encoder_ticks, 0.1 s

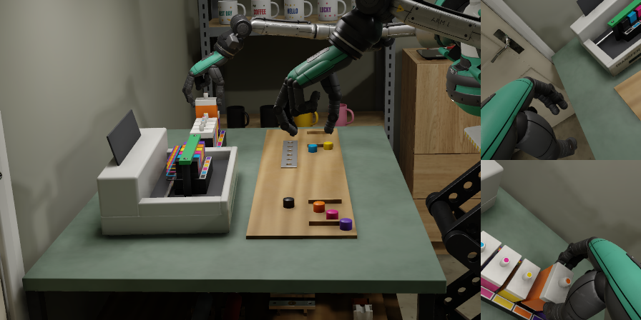R joints 86 42 -68 59 66 -62 13, 711 -322 144, 0 -1 -100, 100 6 0, 51, tips 15 12 124, 24 77 125, 6 77 125, -10 42 56, -22 42 51. L joints 104 98 -77 126 83 -74 30, 431 369 247, 0 0 -100, -100 0 0, 43, tips 15 -18 125, 24 -76 125, 6 -76 125, -10 -40 66, -21 -39 59. Torso joints 226. Base. Camera 433 1466 528, 10 -95 -29, -99 -9 -4
3030,2523,1280,2722,2804,1347,2192,51,15,12,124,24,77,125,6,77,125,-10,42,56,-22,42,51,3234,3162,1175,3484,2989,1210,2388,43,15,-18,125,24,-76,125,6,-76,125,-10,-40,66,-21,-39,59,226,0,0,2048

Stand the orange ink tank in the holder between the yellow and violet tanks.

3019,2527,1279,2729,2799,1357,2198,36,15,37,120,23,66,123,6,64,122,-11,43,55,-22,42,50,3234,3162,1174,3485,2989,1210,2388,43,15,-18,125,23,-75,125,6,-76,125,-10,-40,66,-21,-39,59,226,0,0,2048
